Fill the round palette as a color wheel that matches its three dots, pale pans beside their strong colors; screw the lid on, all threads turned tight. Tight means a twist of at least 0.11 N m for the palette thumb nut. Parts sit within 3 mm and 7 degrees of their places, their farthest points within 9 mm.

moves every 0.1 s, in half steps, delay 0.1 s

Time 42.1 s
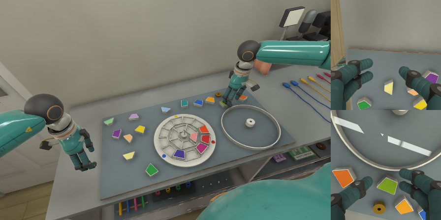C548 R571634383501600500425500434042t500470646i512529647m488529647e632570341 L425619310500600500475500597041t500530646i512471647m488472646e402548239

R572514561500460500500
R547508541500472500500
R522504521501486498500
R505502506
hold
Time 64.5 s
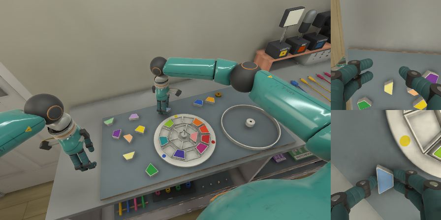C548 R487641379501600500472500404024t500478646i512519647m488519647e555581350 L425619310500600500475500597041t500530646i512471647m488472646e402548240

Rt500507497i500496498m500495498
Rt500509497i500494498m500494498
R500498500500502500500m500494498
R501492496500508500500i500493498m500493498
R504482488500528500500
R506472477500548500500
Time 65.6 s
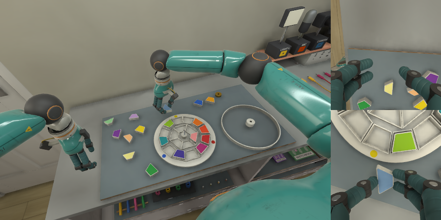C548 R489628369500600501413501451022t500480645i512519646m488518647e562573353 L425620309500600500475500597041t500530646i512471647m488472646e402548239

R512472457500598500500
R513486458498598499500
R512494457498598499500
R513500458498598499500e518490503
R512502457499598502500e518488503
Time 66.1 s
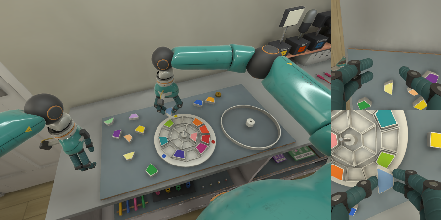C548 R493623356500600501411500546022t500480645i512519646m488518647e567570354 L425620310500600500475500597041t500530646i512471647m488472646e402548239

R512500457499598502500
R512498457498598499500
R512500457498598499500
R512500457498598499500e507490500
R513500458497598500500e506484499
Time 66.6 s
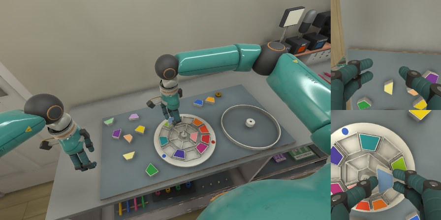C548 R495623346500600501473499596022t500480645i512519646m488518647e570568354 L425619310500600500475500597041t500530646i512471647m488472646e402548239

R512500459497598500500
R512500459498596499500
R510504458498592499500
R509516467500576500500
R506530477500554500500
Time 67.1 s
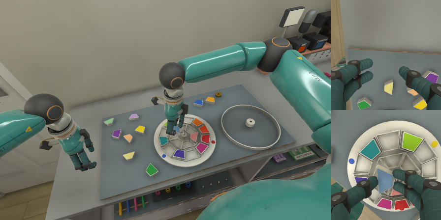C548 R498624335500600500555500583022t500480645i512519646m488518647e571566354 L425619310500600500475500597041t500530646i512471647m488472646e402548239

R504534488498530499500
R501530496498514499500
R500518500
hold
hold
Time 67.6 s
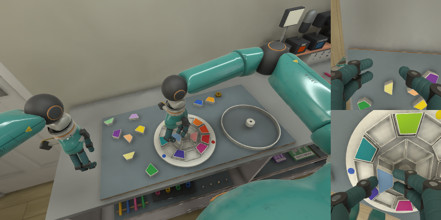C548 R499631332500600500571500570022t500480645i512519646m488518647e570569354 L425619310500600500475500597041t500530646i512471647m488472646e402548239

hold
R500506500503498500500
R502514501
R502522501
R499528502
R500526500
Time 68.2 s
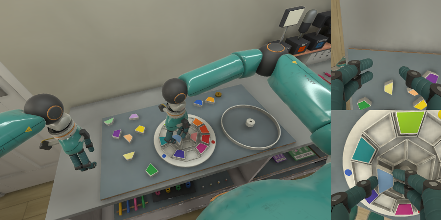C548 R499634333500600501570499571022t500480645i512518646m488518647e570571354 L425619310500600500475500597041t500530646i512471647m488472646e402548239

R500522500e496506499
R500514500
R498508499500500500500
hold
hold
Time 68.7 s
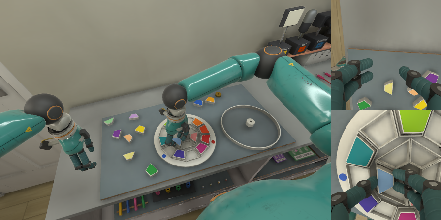C548 R499638333501600501570498571022t500480645i512519646m488518646e569572354 L425619309500600500475500597041t500530646i512471647m488472646e402548239

Rt500506498i500495498m500495498
Rt500502500i500498500m500498500
Rt500499500i500501500m500501500
Rt500498500i500502500m500502500
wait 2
R500502500
R500490500m500502501
R500474500
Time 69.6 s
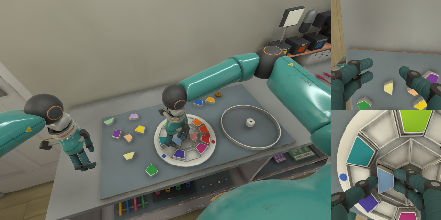C548 R499638332501600501570498571025t500478645i512520646m488520646e569571354 L425619309500600500475500597041t500530646i512471647m488472646e402548239

R500448503i500501500
R504430505t500497500i500506500m500506500
R515444521500496500500t500493500i500509500m500510499
R530472541500492500500t500493500m500508499
R550490571500488500500m500504500
